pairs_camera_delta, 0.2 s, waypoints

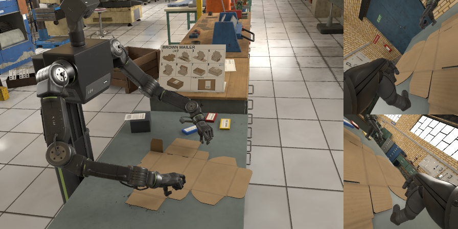R 22 300 1355, 40 75 53, 83 -54 14, 29, tips 13 11 91, 13 68 91, 5 37 63, -8 34 56, -18 33 50. L 164 147 1655, 19 98 8, -32 -1 95, 29, tips 13 -11 91, 13 -67 92, 5 -37 62, -8 -33 55, -18 -33 50. Base. Camera 900, -6 -90 -43

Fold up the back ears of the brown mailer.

R: position x=+6 y=+4 z=+1 rotation rx=-0.5 ry=+0.7 rz=+0.5 grip=+1 thumb thumb_x=-1 thumb_y=+0 thumb_z=+0 index index_x=+0 index_y=+0 index_z=+0 middle middle_x=+0 middle_y=+0 middle_z=-1 ring ring_x=+0 ring_y=+0 ring_z=+0 little little_x=+0 little_y=+0 little_z=+0 | L: position x=+5 y=+5 z=-1 rotation rx=+0.3 ry=-0.5 rz=-0.7 grip=+1 thumb thumb_x=+0 thumb_y=+0 thumb_z=-1 index index_x=+0 index_y=+0 index_z=+0 middle middle_x=+0 middle_y=+0 middle_z=+0 ring ring_x=+0 ring_y=+0 ring_z=+0 little little_x=+0 little_y=+0 little_z=-1 | base forward=+0 left=+0 turn_left=+0.0
